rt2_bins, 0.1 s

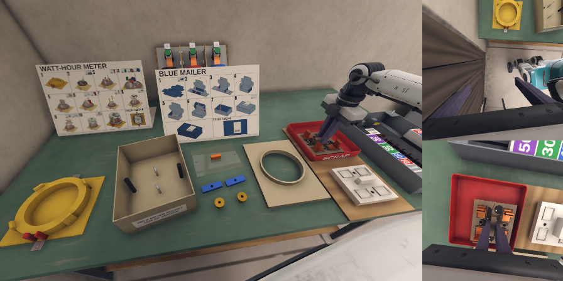R 426 -606 53, 0 0 -100, -98 20 0, 14. L 139 505 413, 0 0 -100, 0 -100 0, 128. Base. Head -20 44. Camera 148 -30 489, 68 -25 -70, -34 -94 0

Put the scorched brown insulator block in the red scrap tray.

0 128 128 127 128 128 128 255 128 128 128 128 128 128 0 128 128 128 128 128
